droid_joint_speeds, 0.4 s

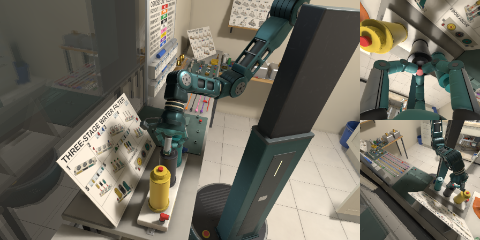R joints -106 33 77 29 -81 135, -113 487 190, 0 2 -100, 90 -44 -1, 8, tips 0 -13 132, 11 6 132, -10 6 131. Torso joints 839. Base. Camera -634 664 697, 77 -30 -56, -31 -95 9

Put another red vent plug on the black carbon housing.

[0.00, -0.01, 0.18, -0.01, -0.15, 0.08, 0.91, 0.000, 0.006, -0.006, -0.005, -0.003, -0.007, 0.006, -0.004, -0.009, 0.000, 0.000, 0.000, 0.000]
